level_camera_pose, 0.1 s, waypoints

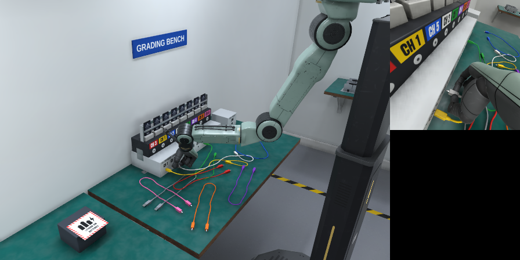R -69 838 1273, -40 91 -3, 56 27 78, 1, tips 22 40 129, 26 66 131, 8 54 75, -13 52 67. Base. Camera 860, 1 45 90, 100 -2 0
R483709568460591497556527578001t500500500i500500500m500500500r500500500 B500500500

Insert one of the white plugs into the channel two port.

R481710570460592497557527578000t502509496i501491495
